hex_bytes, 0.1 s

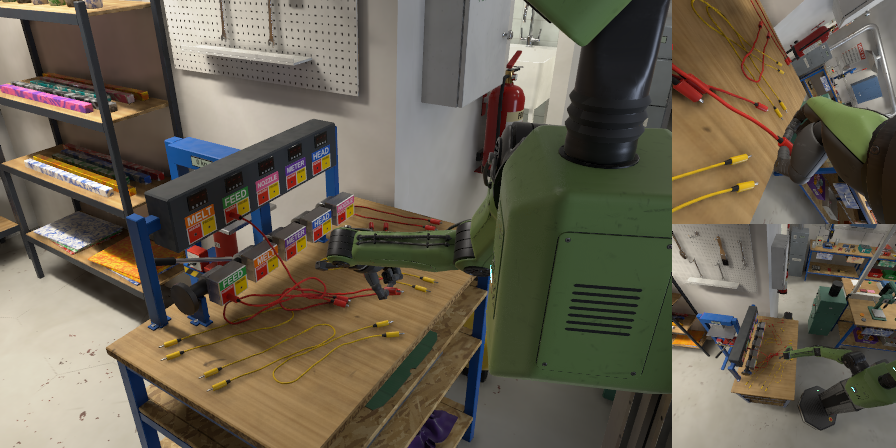R 104 768 1080, 38 92 -11, 43 -7 90, 3, tips 18 34 106, 19 58 108, 6 45 63, -10 43 55. Base. Camera 855, -2 47 88, 100 3 0

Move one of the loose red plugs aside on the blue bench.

8097117EB853843871FFF800800800800800800800800800800800800800800800
